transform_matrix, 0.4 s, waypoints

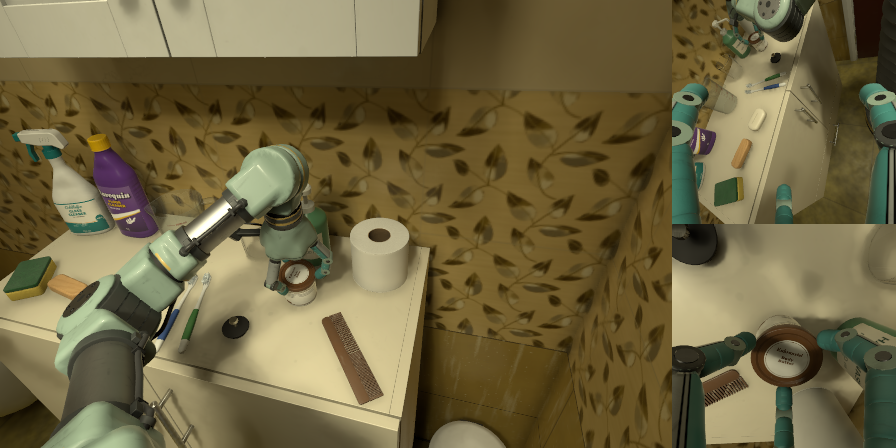R 479 -470 925, 19 -6 -98, 49 -86 15, 66, tips 0 -38 147, 37 22 146, -37 21 146. L 495 84 1112, -7 -81 -58, -98 15 -9, 142, tips 0 82 147, 71 -41 147, -71 -41 147. Camera -36 -322 1421, 73 -34 -60, -47 -88 -8
right matrix: 0.850 0.493 0.186 0.479 0.510 -0.858 -0.061 -0.470 0.129 0.146 -0.981 0.925; gripper: 0.066; thumb: 0.000 -0.038 0.147; index: 0.037 0.022 0.146; middle: -0.037 0.021 0.146
left matrix: -0.162 -0.984 -0.070 0.495 -0.560 0.151 -0.815 0.084 0.812 -0.093 -0.576 1.112; gripper: 0.142; thumb: 0.000 0.082 0.147; index: 0.071 -0.041 0.147; middle: -0.071 -0.041 0.147

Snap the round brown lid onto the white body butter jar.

right matrix: 0.855 0.498 0.141 0.481 0.509 -0.859 -0.052 -0.472 0.096 0.116 -0.989 0.923; thumb: 0.000 -0.039 0.147; index: 0.038 0.022 0.146; middle: -0.038 0.021 0.146
left matrix: -0.163 -0.984 -0.070 0.496 -0.560 0.151 -0.815 0.083 0.812 -0.094 -0.576 1.112
